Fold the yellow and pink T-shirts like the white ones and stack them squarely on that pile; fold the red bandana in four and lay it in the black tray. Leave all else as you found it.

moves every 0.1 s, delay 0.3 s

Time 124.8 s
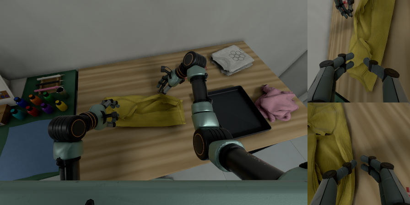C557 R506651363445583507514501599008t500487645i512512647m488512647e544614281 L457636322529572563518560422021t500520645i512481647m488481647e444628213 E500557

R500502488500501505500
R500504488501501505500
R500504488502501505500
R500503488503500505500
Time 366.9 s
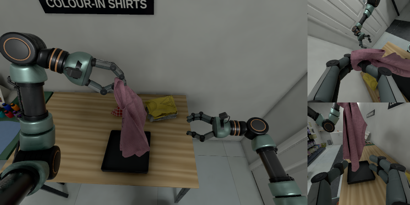C549 R536632329403518517517501598050t500466646i512533647m488533647e595624239 L473574330587550504458578455000t500502641i512495645m488493645e414610282 E500549

R495503496500501500500i500501500 L500498499515508501500
R496503496500501500500t500499500 L500498499515508500500
R496503496500501500500m500501500 L500498499515509500500
R495503496500501500500 L500498499515508500500
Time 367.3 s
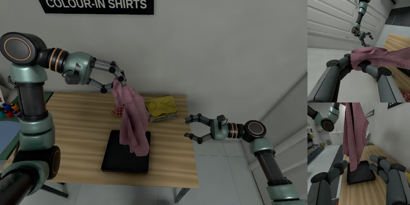C549 R534633328403518518518500598051t500466646i512533647m488533647e594625237 L473574330587549504453585476000t500502641i512495645m488493645e414610283 E500549

R495503496 L501497499516508500500
R495503495500501500500 L500498498515508500500
R495503495t500499500i500501500m500501500 L500497498515509500500
R495503496500501501500 L500498499515508501500
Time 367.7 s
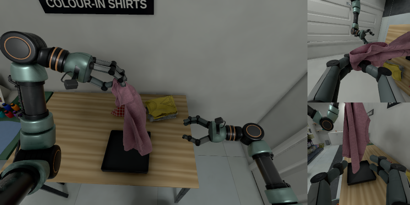C549 R532635327404518520520500598052t500465646i512534647m488534647e592626235 L473573330587549504451587500000t500502641i512495645m488493645e414610283 E500549

R495503496t500499500m500501500 L501497499516508501500
R495503496500501500500t500499500i500501500 L501497499516508500500
R495503495501502500500t500499500m500501500 L501497499516509500500
R495503495i500501500 L500497499515508500500
